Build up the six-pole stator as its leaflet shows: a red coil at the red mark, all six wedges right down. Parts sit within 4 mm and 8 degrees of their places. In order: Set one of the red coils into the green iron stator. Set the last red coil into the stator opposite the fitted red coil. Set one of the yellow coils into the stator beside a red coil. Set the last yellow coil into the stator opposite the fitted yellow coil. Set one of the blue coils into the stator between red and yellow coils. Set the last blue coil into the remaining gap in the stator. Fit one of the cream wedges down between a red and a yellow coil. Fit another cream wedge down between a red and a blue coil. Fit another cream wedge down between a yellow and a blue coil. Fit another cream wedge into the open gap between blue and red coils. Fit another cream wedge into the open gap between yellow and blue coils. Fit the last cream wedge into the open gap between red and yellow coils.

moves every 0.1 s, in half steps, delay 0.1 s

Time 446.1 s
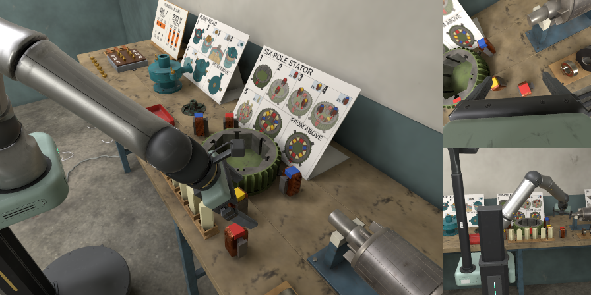C538 R507623361557580521522510403110e399532372

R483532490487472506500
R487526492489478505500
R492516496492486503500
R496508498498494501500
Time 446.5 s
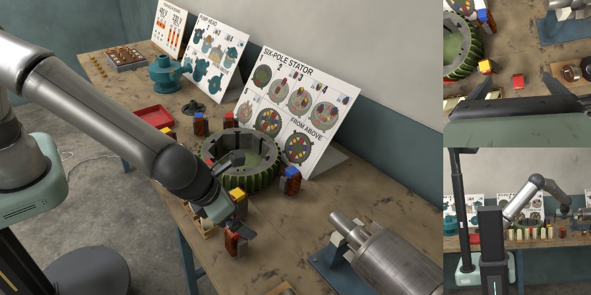C538 R504631359547585524544500410110e401536368

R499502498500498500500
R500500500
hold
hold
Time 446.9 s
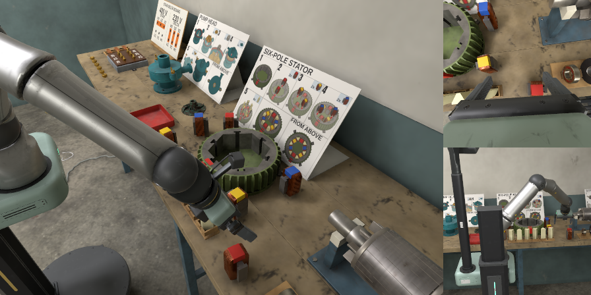C538 R503632359546585524547500412110e401536368

hold
R498498465500504497460
R496498427504506495460
R494504407505508494460
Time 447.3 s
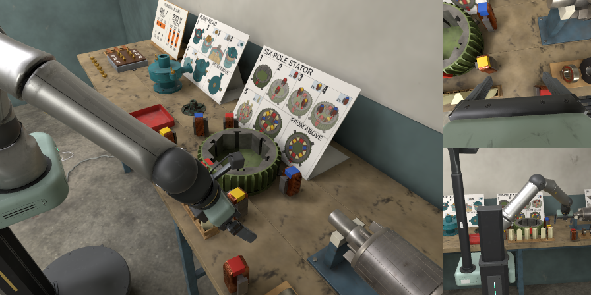C538 R503632356547585524546499411108e401537367

R497510412504508492473
R498522441501506494500
R499532474500504497500
R499522496
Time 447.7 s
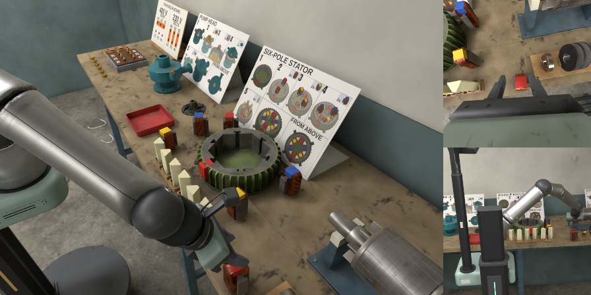C538 R502634338552582523541500409050e399543357

R499508498
hold
hold
R499488498
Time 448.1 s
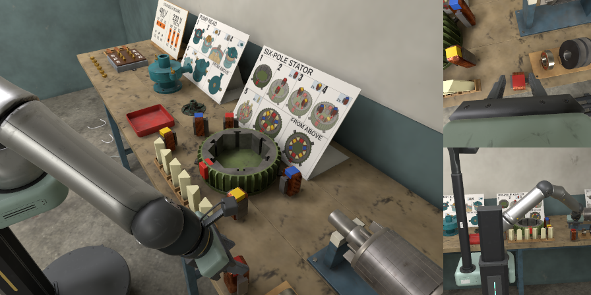C538 R502637337553582523540500408050e399545356

R500478497502500499500
R500492497
R499512498
R500512500
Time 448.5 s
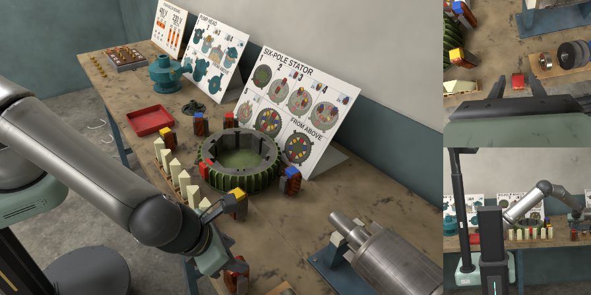C538 R502635337553581524540500408050e399544356

hold
hold
hold
R501520502
R501536502500498500500
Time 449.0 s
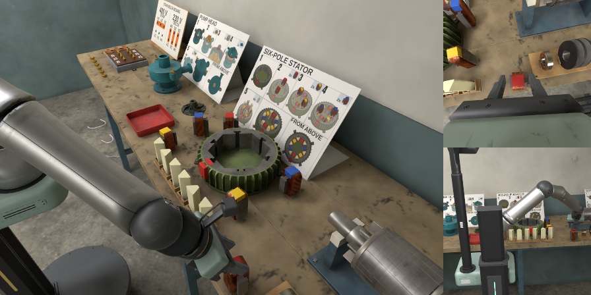C538 R502637337553581524540500408050e399545355

R502534499
R499520498
R500510500
R500504500
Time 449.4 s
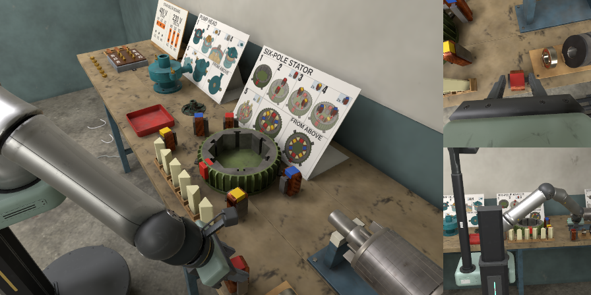C538 R502643337553581524541501409050e400548353

hold
hold
R500500500498500501460
R500500500498500501460
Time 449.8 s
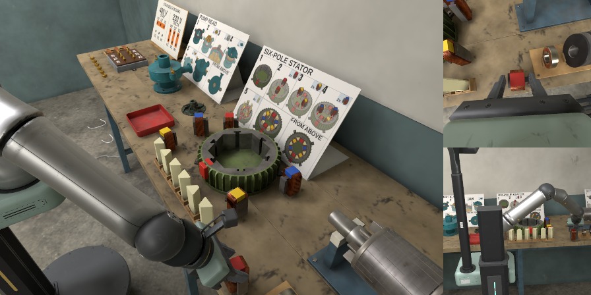C538 R502644337553581524541501409050e400548353

R501500502500500500468
hold
hold
hold
R500466500500506500500
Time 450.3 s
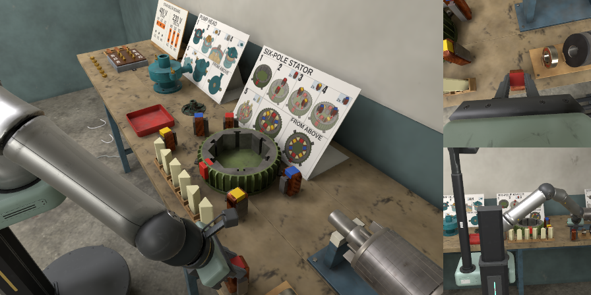C538 R502644337553582524541500409030e400548353

R502428499500514500500
R502398503499524498500
R498394511499532498500
R499408537499536498500
